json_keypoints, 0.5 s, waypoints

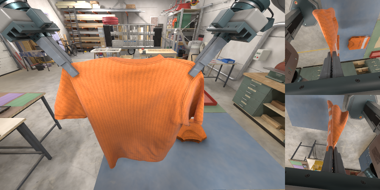R 480 -160 1561, 0 50 -87, -100 -1 -1, 3. L 478 218 1561, 1 -50 -87, 100 1 0, 3. Base. Head 0 31. Camera 146 1 1679, 85 0 -53, 0 -100 0
{"right": {"points": [480.0, -220.0, 1664.8, 491.7, -159.8, 1561.0, 469.0, -160.0, 1560.9]}, "left": {"points": [477.3, 278.1, 1664.9, 489.7, 218.4, 1561.0, 467.0, 218.0, 1560.9]}, "base": [0.0, 0.0, 0.000], "head": [0.000, 0.550]}

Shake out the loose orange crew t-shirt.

{"right": {"points": [402.0, -221.8, 1664.6, 413.6, -161.0, 1561.2, 390.3, -161.0, 1561.2]}, "left": {"points": [399.9, 277.7, 1665.1, 410.0, 217.2, 1561.4, 390.0, 217.2, 1561.5]}, "base": [0.2, -0.4, 0.000], "head": [0.000, 0.552]}
